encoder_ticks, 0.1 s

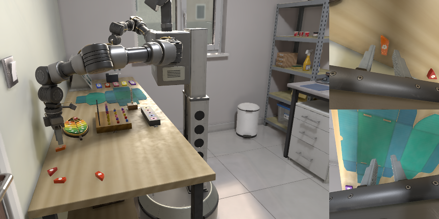R joints 141 63 -131 135 -80 18 -149, 365 -409 214, 0 0 -100, 83 56 0, 29. L joints 94 38 -112 71 -72 9 149, 598 396 48, 0 0 -100, -42 91 0, 38. Torso joints 706. Base. Camera 261 1428 515, -12 -94 -33, -99 14 -3
3649,2770,555,3581,1143,2257,357,29,3114,2484,771,2857,1227,2151,3738,38,706,0,0,2048

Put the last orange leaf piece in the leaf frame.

3650,2771,555,3581,1143,2257,357,29,3100,2483,775,2848,1234,2144,3758,38,706,0,0,2048
